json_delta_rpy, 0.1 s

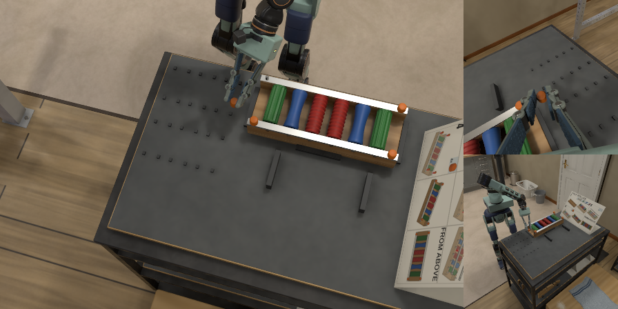R 527 120 140, 70 -13 -70, -17 -98 0, 21. Camera 1131 452 1485, -32 -19 -93, -39 92 -6

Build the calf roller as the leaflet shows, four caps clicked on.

{"arm": {"position": {"x": -22.2, "y": 8.0, "z": 3.1}, "rotation": {"roll": -0.2, "pitch": 0.0, "yaw": -0.8}, "grip": 0.06}}
